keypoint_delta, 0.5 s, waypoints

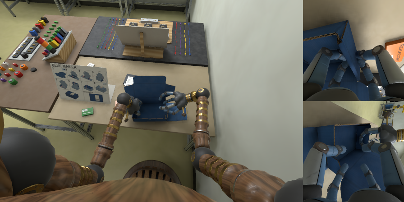R 87 907 489, -84 54 1, -38 -62 69, 70, tips 0 -42 177, 47 0 179, 0 47 179, -40 3 177. L -130 979 498, 10 95 28, -83 24 -51, 20, tips 0 19 172, 22 -12 169, 6 -20 173, -13 11 170. Base. Camera 1020, 0 87 50, 100 0 0

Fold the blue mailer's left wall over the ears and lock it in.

R500507498501506492494493507t500489503i500500500m500500500r482491504 L505499500500498502490501498t500501500i501500500m500499500r499500500 B500500500
